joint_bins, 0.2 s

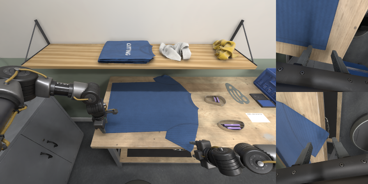R joints 52 67 -110 137 -10 -62 10, 332 -306 205, 46 10 -88, -87 -12 -47, 56. L joints 85 27 -117 105 -63 -11 -103, 462 206 215, 0 0 -100, -100 -2 0, 54. Torso joints 913. Base. Head 0 46. Camera 131 -1 864, 70 0 -72, 0 -100 0

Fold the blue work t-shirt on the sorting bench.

75 130 148 126 220 137 32 129 126 127 128 126 129 127 129 124 128 128 128 128 128 128
